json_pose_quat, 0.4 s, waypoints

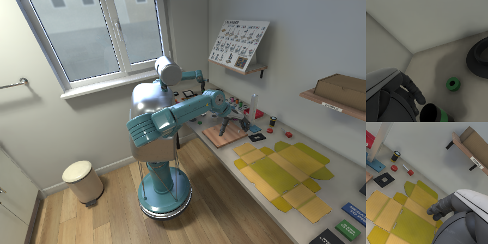R 382 -385 1042, 0 0 -100, 100 0 0, 96, tips 15 -12 123, 21 106 124, 4 106 125. L 587 602 803, 1 0 -100, -51 -86 -1, 22, tips 17 -21 106, 17 -73 108, 6 -43 74. Base. Camera 49 -941 1541, 15 81 -57, 97 -25 -9
{"right": {"position": [0.382, -0.385, 1.042], "rotation": [0.000, -0.707, -0.707, 0.000], "gripper": 0.096, "thumb": [0.015, -0.012, 0.123], "index": [0.021, 0.106, 0.124], "middle": [0.004, 0.106, 0.125]}, "left": {"position": [0.587, 0.602, 0.803], "rotation": [0.003, -0.965, 0.264, -0.003], "gripper": 0.022, "thumb": [0.017, -0.021, 0.106], "index": [0.017, -0.073, 0.108], "middle": [0.006, -0.043, 0.074]}, "base": [0.000, 0.000, 0.000]}

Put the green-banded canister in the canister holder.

{"right": {"position": [0.382, -0.384, 1.043]}, "left": {"position": [0.587, 0.602, 0.793], "rotation": [-0.002, -0.965, 0.263, -0.001], "gripper": 0.017, "thumb": [0.017, -0.022, 0.106], "index": [0.017, -0.068, 0.108]}}
